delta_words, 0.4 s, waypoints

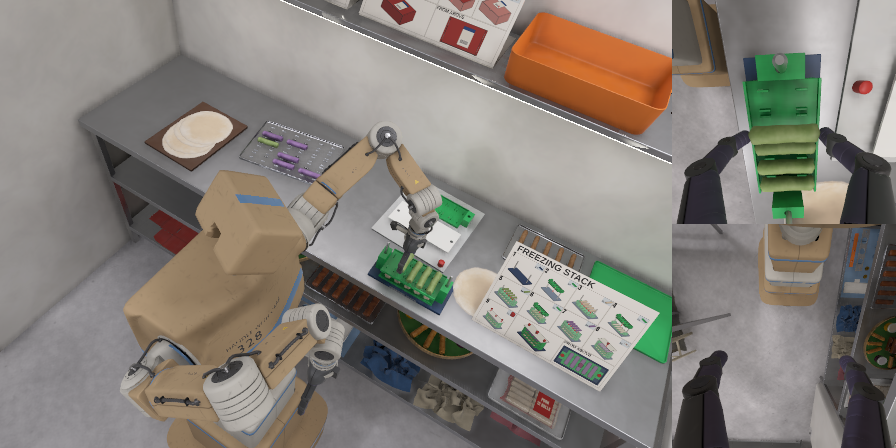R 67 1172 447, 0 100 0, 53 0 85, 126, tips 0 -74 146, 0 74 147. L 350 1315 917, 0 100 0, 53 0 85, 77, tips 0 48 146, 0 -46 147. Base. Camera 1414, 7 78 62, 100 -9 0

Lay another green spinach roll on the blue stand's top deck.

R right 0 L right 1 down 4 near 1 close 15t500498500i500504500 B500500500
